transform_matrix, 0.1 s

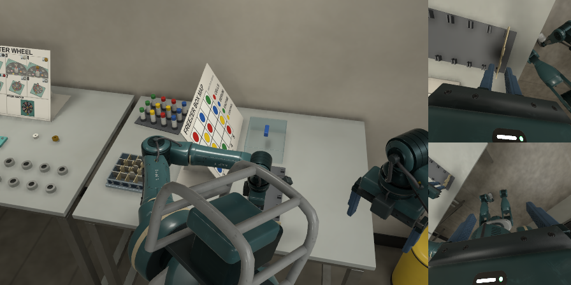R 328 -128 447, 0 0 -100, 0 -100 0, 110. L 414 248 79, 0 1 -100, -82 -57 0, 24. Base. Camera -228 -261 1122, 50 54 -68, 72 -69 -2
right matrix: 1.000 0.000 0.000 0.328 0.000 -1.000 0.000 -0.128 0.000 0.000 -1.000 0.447; gripper: 0.110
left matrix: 0.566 -0.824 0.002 0.414 -0.824 -0.566 0.005 0.248 -0.003 -0.004 -1.000 0.079; gripper: 0.024
base: 0.000 0.000 0.000

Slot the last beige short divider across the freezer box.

left matrix: 0.567 -0.824 0.002 0.413 -0.824 -0.567 0.005 0.248 -0.003 -0.005 -1.000 0.075
